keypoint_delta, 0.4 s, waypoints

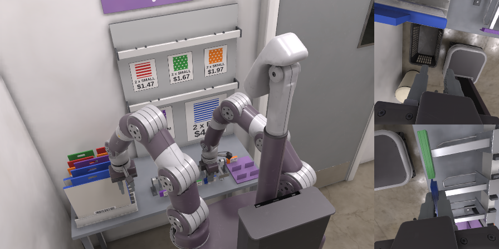R 42 1082 992, -1 100 4, -31 -4 95, 9. L -289 919 803, 0 100 0, 95 0 30, 30. Base. Camera 1184, -4 61 79, 100 6 0

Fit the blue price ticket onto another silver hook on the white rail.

R500500500505500485496499514 L500500500 B500500500
